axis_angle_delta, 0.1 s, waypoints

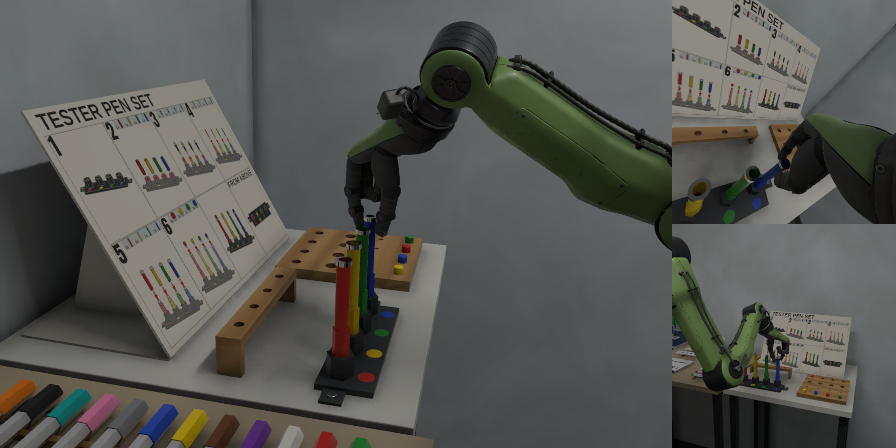R 461 -312 981, 3 -1 -100, 80 -61 3, 8, tips 12 31 125, 19 64 125, 6 44 72, -10 41 64. Camera 269 366 1208, 31 -90 -31, -94 -34 3

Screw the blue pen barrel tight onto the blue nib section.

position: 0.0 0.0 -0.1; gripper: 0.0; thumb: -0.9 0.6 0.0; index: 0.9 -0.6 0.0; middle: 0.0 0.0 0.0; ring: 0.0 0.0 -0.1
